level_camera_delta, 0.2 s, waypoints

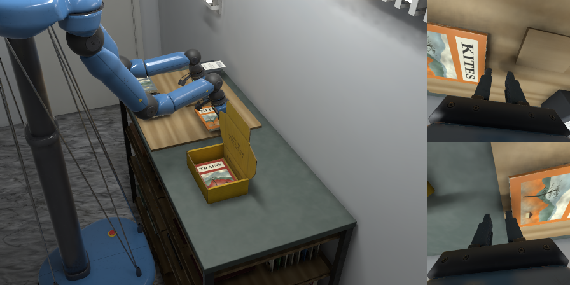R 56 1120 1663, 22 97 9, -37 0 93, 29. L -35 1119 1892, 22 97 9, -37 0 93, 29. Base. Camera 1189, 0 59 81, 100 -1 0

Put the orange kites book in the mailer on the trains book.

R500507500 L500507500 B500500500
